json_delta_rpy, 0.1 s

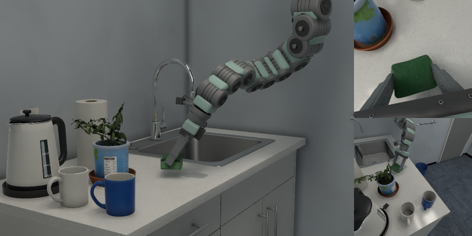R 542 -197 969, 34 -40 -85, -76 -65 0, 75. Base. Camera 1518 1062 1360, -61 -77 -16, -78 62 0

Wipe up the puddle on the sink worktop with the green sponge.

{"arm": {"position": {"x": -3.0, "y": 4.1, "z": -10.4}, "rotation": {"roll": 0.0, "pitch": -0.1, "yaw": -0.4}, "grip": 0.67}}
